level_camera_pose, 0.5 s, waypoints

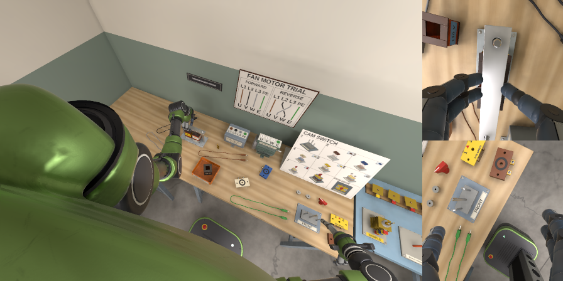R 500 786 -2, 23 97 12, 12 10 -99, 126, tips 0 -75 146, 12 74 147, -12 74 147. L -143 851 647, 1 100 -4, 45 3 89, 22, tips 0 19 144, 12 -20 146, -12 -20 146. Camera 983, 0 85 53, 100 0 0
R625697249523597512512510401126t500500500i500500500m500500500 L464713412501600496545503589022t500500500i500500500m500500500

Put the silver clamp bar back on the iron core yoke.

L464713412501600496545503589030t500505500i500495500m500496500
